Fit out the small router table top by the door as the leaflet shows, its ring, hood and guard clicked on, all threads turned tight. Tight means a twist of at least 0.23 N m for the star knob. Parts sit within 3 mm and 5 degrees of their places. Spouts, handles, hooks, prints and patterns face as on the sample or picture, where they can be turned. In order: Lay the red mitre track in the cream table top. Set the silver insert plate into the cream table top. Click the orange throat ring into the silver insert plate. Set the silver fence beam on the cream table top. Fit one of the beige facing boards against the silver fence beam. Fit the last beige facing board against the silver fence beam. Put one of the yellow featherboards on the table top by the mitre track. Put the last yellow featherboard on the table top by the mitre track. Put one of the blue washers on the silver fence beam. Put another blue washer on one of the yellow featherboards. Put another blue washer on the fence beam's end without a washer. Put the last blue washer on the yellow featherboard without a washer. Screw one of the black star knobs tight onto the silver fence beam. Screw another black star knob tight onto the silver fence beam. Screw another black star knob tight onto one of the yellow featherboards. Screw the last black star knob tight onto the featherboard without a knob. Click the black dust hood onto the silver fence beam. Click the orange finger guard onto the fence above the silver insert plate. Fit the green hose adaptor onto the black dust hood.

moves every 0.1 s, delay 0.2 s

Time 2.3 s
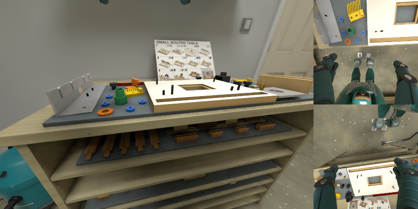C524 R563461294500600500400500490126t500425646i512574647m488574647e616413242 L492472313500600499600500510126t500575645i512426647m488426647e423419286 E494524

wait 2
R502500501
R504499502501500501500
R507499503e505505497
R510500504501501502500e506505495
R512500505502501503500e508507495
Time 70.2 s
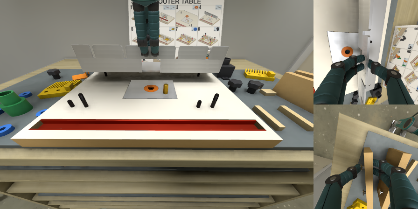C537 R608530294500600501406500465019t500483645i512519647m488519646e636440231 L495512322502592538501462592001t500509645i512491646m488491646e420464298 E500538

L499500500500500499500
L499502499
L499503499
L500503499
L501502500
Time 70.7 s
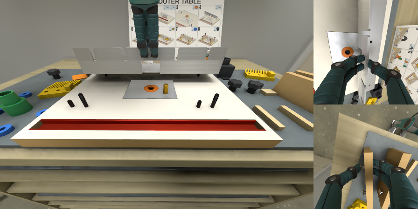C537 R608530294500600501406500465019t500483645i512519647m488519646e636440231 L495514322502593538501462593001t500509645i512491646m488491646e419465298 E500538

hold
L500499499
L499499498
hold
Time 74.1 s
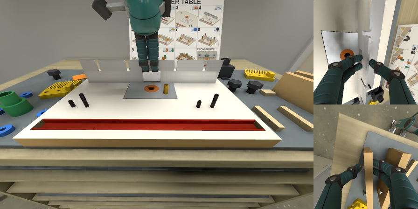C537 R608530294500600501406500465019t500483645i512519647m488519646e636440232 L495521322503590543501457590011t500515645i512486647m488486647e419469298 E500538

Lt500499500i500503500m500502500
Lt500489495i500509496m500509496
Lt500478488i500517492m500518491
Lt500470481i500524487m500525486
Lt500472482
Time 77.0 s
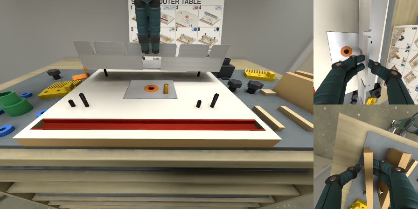C537 R608530294500600501406500465019t500483645i512519647m488519646e636440231 L495511323500592538501462592001t500509645i512491646m488491646e421463299 E500538

hold
L500498499
hold
hold
hold
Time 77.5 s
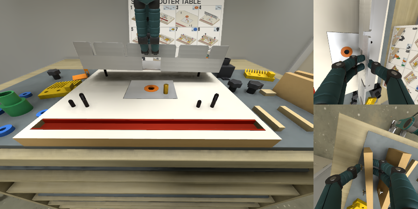C537 R608530294500600501406500465019t500483645i512519647m488519646e636440231 L495512322500592538501462592001t500509645i512491646m488491646e421463299 E500538

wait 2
L499499498
L498501497501499499500
L498501498501499498500
hold
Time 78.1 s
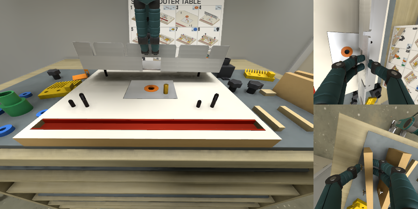C537 R608530294500600501406500465019t500483645i512519646m488519646e636440231 L495512322501592538501462592001t500509645i512491646m488491646e421463299 E500538

hold
L500498499
hold
hold
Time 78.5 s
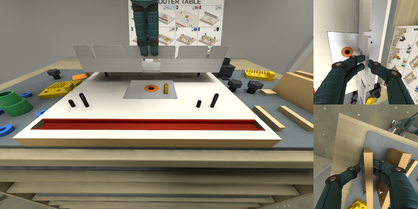C537 R609530294500600501406500465019t500483645i512519646m488519646e636440231 L495512322502592539500461592001t500509645i512491646m488491646e419464298 E500538

hold
L500500499
L500503499
L500504499
L500503499501500499500
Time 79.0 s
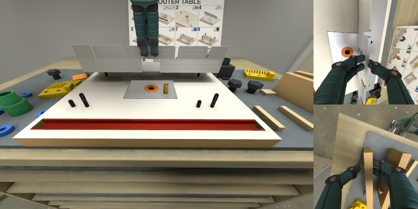C537 R608530294500600501406500465019t500483645i512519646m488519646e636440231 L495513322502592539500461592001t500509645i512491646m488491646e419464298 E500538

L500500500
L500499501
L501498499
L500499497
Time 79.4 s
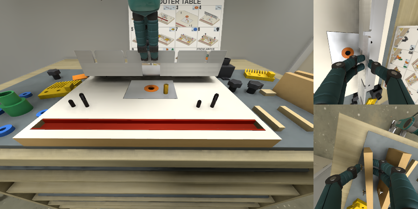C537 R608530294500600501406500465019t500483645i512519647m488519646e636440231 L495515322502592539500461592001t500509645i512491646m488491646e419466298 E500538

L500499498
L500500500
L500504500
L500507500500500500500
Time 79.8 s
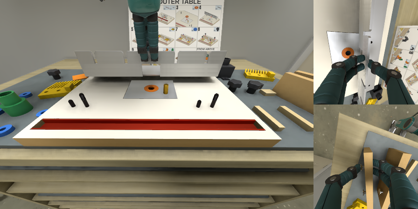C537 R608530294500600501406500465019t500483645i512519647m488519646e636440231 L495516322502592539500461592001t500509645i512491646m488491646e419466298 E500538

L500509500
L500507500
L500504499
L500500499
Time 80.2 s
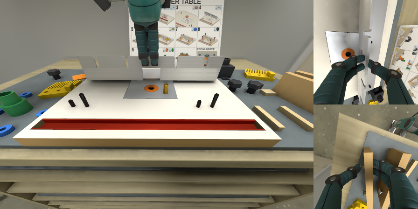C537 R608530294500600501406500465019t500483645i512519647m488519646e636440231 L495519322502592538500462592001t500509645i512491646m488491646e419468298 E500538

hold
hold
Rt500528486m500474489
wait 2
R500494499 L500500500500500500500t500485493i500512495m500512495
R500488499 Lt500501500i500501500m500501500
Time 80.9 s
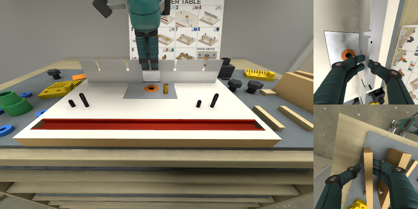C537 R608530294500600501406500465019t500482645i512519646m488518646e636440231 L495521322502592538500462592001t500509645i512491646m488491646e419469298 E500538

R500478500 Lt500502500i500499500m500499500
R500470500 Lt500502500i500497500m500497500
R499464500 Lt500502499i500496499m500496499
R497463501500499500500 Lt500505500i500493500m500493500
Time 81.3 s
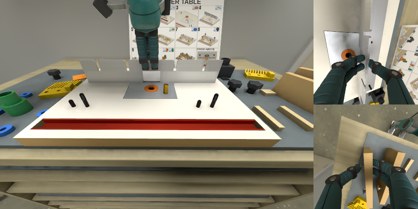C537 R609525294500600501406500465019t500482645i512518646m488518647e635438230 L495521322503592538500462593004t500512645i512491647m488490647e419469298 E500538

R487469504500494500500 L500494500t500506500
R476476507500489500500 L500487500t500504500
R465481511500484500500 L499477500500501500500t500502500
R459484514500481500500 L496471500500503500500
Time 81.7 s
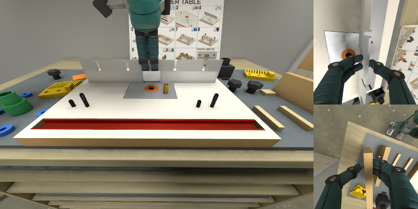C537 R606510295500600501408501461019t500482645i512518646m488518647e634434227 L495520322503592538500462592014t500516645i512485646m488485646e419469298 E500538

R456486515500480500500e497522540 L488473500498512500500
R455488515499480501500e492520544 L478480499497523501500
R455489514500480500500 L467486499496534502500
R457492513500480500500 L461490499495541503500e449490475
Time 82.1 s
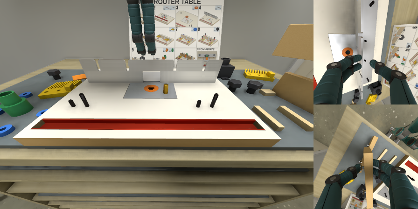C537 R589503300500600501421501438019t500482645i512518646m488518647e634443241 L493509322505593537507463593018t500518645i512483647m488483647e415463297 E500538

R459492513500481501500 L459491500495544503500
R460494513500482501500 L460495499496545504500
R461496513500483500500 L460499499496546505500
R460497513500482500500 L459499500497547506500
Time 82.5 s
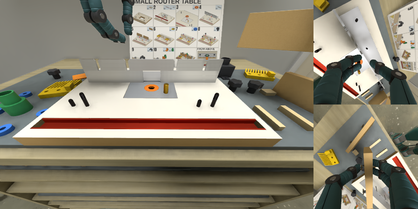C537 R571498306500600500443500418019t500482645i512518646m488518647e628450260 L477504321520595523558470576018t500518645i512483647m488483647e395458287 E500538

R459499513500481500500 L458500500498547506500
R458501513500481501500e468506533 L457501499500549507500
R457504513500481501500e468498529 L456502498501551507500
R459511513500481500500e467498526 L454503498502552508500
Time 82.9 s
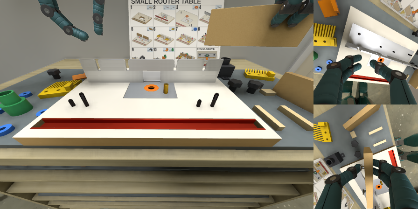C537 R553498312500600500468500405019t500482645i512518646m488518647e616455276 L459504320521598503595478522018t500518645i512483647m488483647e385458279 E500538

R463517512501483500500 L453505498503553507500
R475524508500489501500 L455506498504553506500
R488529504500495501500 L457508497505551506500
R497524502 L463507497506543504500
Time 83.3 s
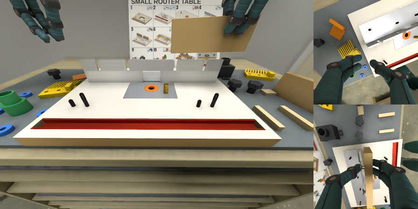C537 R535502318500600499495499400019t500482645i512518646m488518647e602456288 L439505319510599494585488449018t500518645i512483647m488483647e379457273 E500538

R499516500 L471508498504534503500
R500507499 L481508499503523502500
R500502500 L489507500502513501500
L495504500501506500500
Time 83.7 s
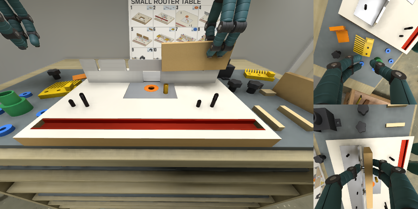C537 R532512319499600499500499400019t500482645i512518646m488518647e600462289 L423508318501600497538497407018t500518645i512483647m488483647e373456265 E500538

R500500500500499500500
hold
R500500500500500500500
hold
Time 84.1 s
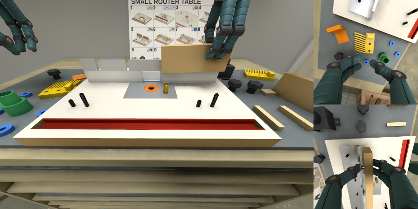C537 R532513319499600499500499400019t500482645i512518646m488518647e600462289 L420510318500600499526499403018t500518645i512483647m488483647e371456263 E500538

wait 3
Rm500474488
hold
hold
R501500503499500501500
R501501505497500502500
R500502506497501503500
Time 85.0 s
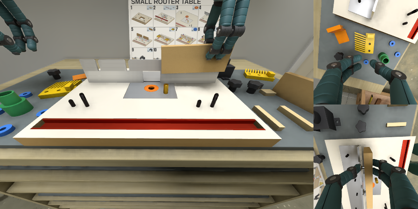C537 R532513319499600499500499400019t500482645i512518646m488518647e600462289 L420510318500600499526499403018t500518645i512483647m488483647e371456263 E500538

R500502506497501502500
R500503504
R500505501
R500507500
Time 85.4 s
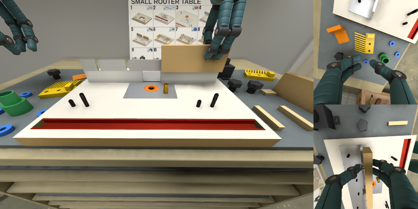C537 R532514321497600495499495400019t500482645i512518646m488518646e600463290 L420510318500600499526499403018t500518645i512483647m488483647e371456263 E500538

R500508500
R500508500
R500508500
R500510500
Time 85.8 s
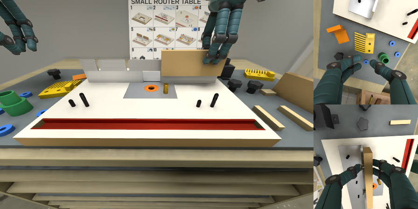C537 R532517321497600495500495400019t500482645i512518646m488518646e600465290 L420510318500600499526499403018t500518645i512483647m488483647e371456263 E500538

R500512500500500501500
R500512500
R500510500t500522491i500480492m500480492
Rt500508498i500493498m500493498
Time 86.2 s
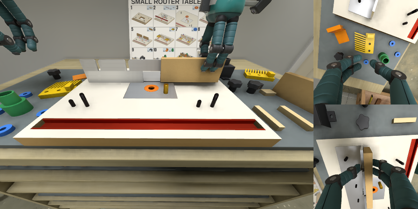C537 R532522321496600495500495400019t500482645i512518646m488518646e600467289 L420510318500600499526499403018t500518645i512483647m488483647e371456263 E500538

R500501500t500499500i500501500m500501500
Rt500498500i500502500m500502500
Rt500497499i500503500m500503500
Rt500497500i500504500m500504500
Rt500494500i500505500m500505500
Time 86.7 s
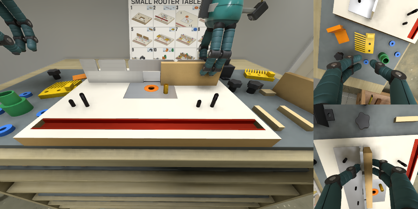C537 R532524321496600495500495400023t500480646i512520647m488520647e600469289 L420510318500600499526499403018t500518645i512483647m488483647e371456263 E500538

Rt500496500i500503500
Rt500497500i500502500m500502500
hold
hold
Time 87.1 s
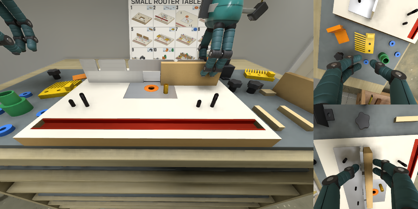C537 R532524321496600495500495400033t500475646i512524647m488525647e600469289 L420510318500600499526499403018t500518645i512483647m488483647e371456263 E500538

hold
R500495500
R500488500
R500477500
R502469499500501499500
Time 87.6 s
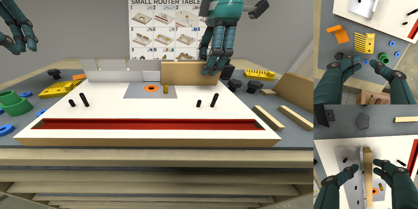C537 R532522321496600495500495400034t500474646i512525647m488525647e600468289 L420510318500600499526499403018t500518645i512483647m488483647e371456263 E500538

R509468497500506499500
R519474496500513500500t500499500i500501500m500501500
R532482493501522500500
R544490491501530499500
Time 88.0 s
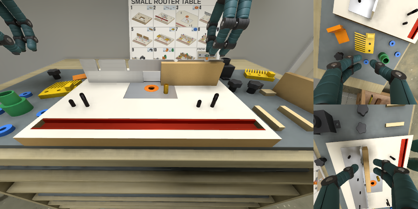C537 R535510321496600495493495400034t500474646i512525647m488525647e601462289 L420510318500600499526499403018t500518645i512483647m488483647e371456263 E500538

R552498489501536498500t500499500
R556504488500539498500
R557509488500539499500
R556513489500539499500
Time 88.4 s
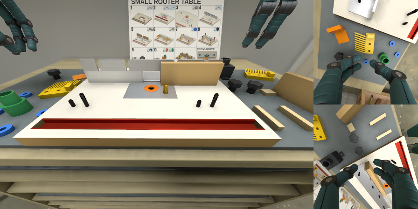C537 R555507317497600499448497414036t500473646i512526647m488526647e615458277 L420510318500600499526499403018t500518645i512483647m488483647e371456263 E500538

R553516489500537498500e524485459
R548517490500534498500e518486464
R539516493500527498500
R530517494499521499500
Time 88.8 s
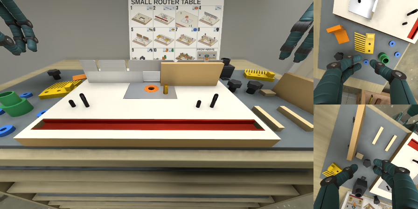C537 R578513312499600501410499456036t500473646i512526647m488526647e629453259 L420510318500600499526499403018t500518645i512483647m488483647e371456263 E500538

R518512497500513499500
R509510498500506499500
R504505499500502500500
R502502500500501500500
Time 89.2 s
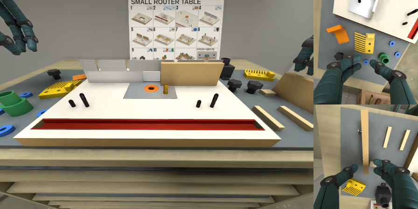C537 R589519309500600501402500482036t500473646i512526647m488526647e633450250 L420510318500600499526499403018t500518645i512483647m488483647e371456263 E500538

hold
hold
hold
R499506500
R499512500
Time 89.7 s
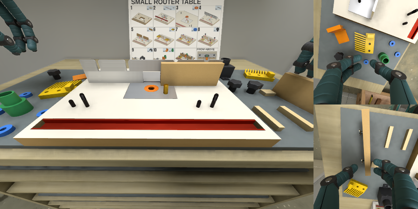C537 R590520309500600500401501483036t500473646i512526647m488526647e633450249 L420511318500600499526499403018t500518645i512483647m488483647e371456263 E500538

R500518500
R500520500
R500517500
R500511500
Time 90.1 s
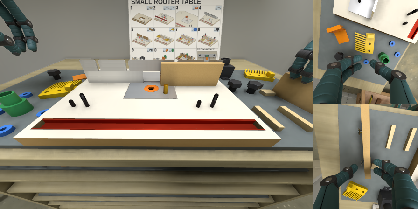C537 R590525309501600500401501483036t500473646i512526647m488526647e633452250 L420511318500600499526499403018t500518645i512483647m488483647e371456263 E500538

R500506500
hold
hold
Rt500505500i500495500m500495500
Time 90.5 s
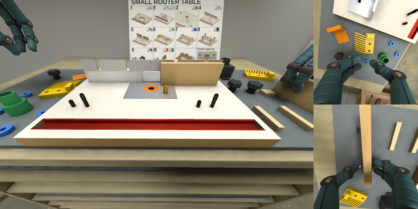C537 R590530309500600500401500483036t500473646i512526647m488526647e633454251 L420511318500600499526499403018t500518645i512483647m488483647e371456263 E500538

Rm500494500
Rt500505500i500495500
Rt500505500i500495500m500494500
Rt500505500i500495500m500494500
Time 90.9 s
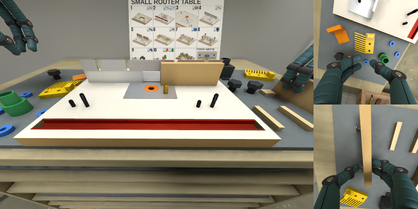C537 R590530309500600500401501483028t500477646i512522647m488522647e633455251 L420511318500600499526499403018t500518645i512483647m488483647e371456263 E500538

Rt500505500i500495500m500494500
Rt500502499i500499499m500498499
Rt500513495i500491497m500490496
Rt500524489i500482493m500481492
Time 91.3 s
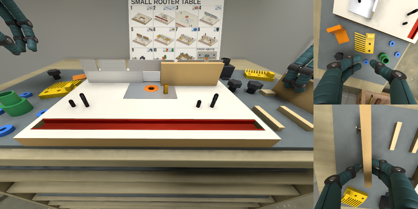C537 R590530309500600501401501483022t500479646i512519647m488518648e633454251 L420511318500600499526499403018t500518645i512483647m488483647e371456263 E500538

Rt500532483i500476489m500475488
Rt500530484
Rt500530484i500476489m500475488
hold
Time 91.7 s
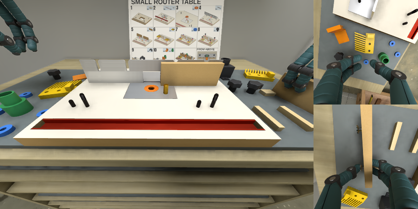C537 R590530309500600501401501483019t500482645i512518646m488518647e633454251 L420511318500600499526499403018t500518645i512483647m488483647e371456263 E500538

Rm500475489
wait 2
L498496500
L493492500
L481491500
L470494500
L464500500
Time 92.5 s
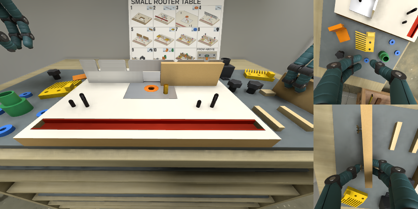C537 R590530309500600500401500483019t500482645i512518646m488518647e633454250 L418508318500600499526499403018t500518645i512483647m488483647e371455262 E500538

L465505500
L476508500
L488508500
L495505500
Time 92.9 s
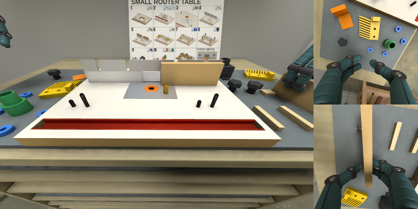C537 R590530309500600501401500483019t500482645i512518646m488518647e633455251 L403509318500600499526499403018t500518645i512483647m488483647e367453255 E500538

hold
hold
hold
R500495500
R500488500
